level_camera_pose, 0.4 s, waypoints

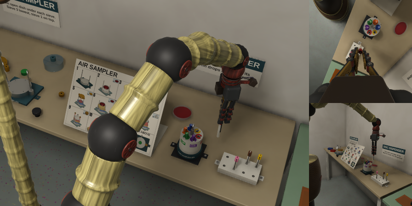R 308 1063 1058, 2 100 -1, -14 1 99, 13. Base. Camera 2105, 3 69 72, 100 -5 0
R577766514502600499486501599013 B500500500

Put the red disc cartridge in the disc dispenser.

R561771525501600500448501585003
